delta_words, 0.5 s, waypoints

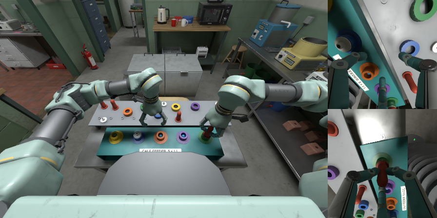R 212 453 249, 0 100 0, -65 0 -76, 18, tips 0 -17 146, 14 9 146, -15 8 146. L -52 471 319, 0 100 -1, -10 1 100, 81, tips 0 50 146, 41 -24 146, -42 -24 147. Base. Head 0 50. Camera 620, 0 77 64, 100 0 0

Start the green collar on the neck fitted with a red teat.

R down 1 tipaway 0 close 15t500510495i487493493m512492493 L left 58 down 3 away 111 ccw 67 open 7t500502500i503498500m497498500 B500500500
